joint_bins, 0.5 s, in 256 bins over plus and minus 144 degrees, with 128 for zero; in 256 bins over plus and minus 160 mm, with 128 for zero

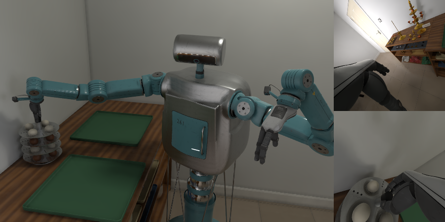R joints 84 42 -30 34 2 -107 87, 517 -649 224, 1 0 -100, -49 -87 -1, 24, tips 15 27 124, 22 65 125, 4 66 126. L joints 24 82 38 119 91 -107 25, 358 440 402, 0 0 -100, -100 0 0, 96, tips 15 12 123, 21 -106 124, 4 -106 125. Torso joints 278. Base. Camera 1150 709 841, -71 -59 -38, -65 76 2

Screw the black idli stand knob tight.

129 128 128 127 128 128 128 79 128 124 128 128 131 128 128 132 128 128 128 128 128 128 128 128 255 128 128 128 128 128 128 128 128 128 128 128 128 128
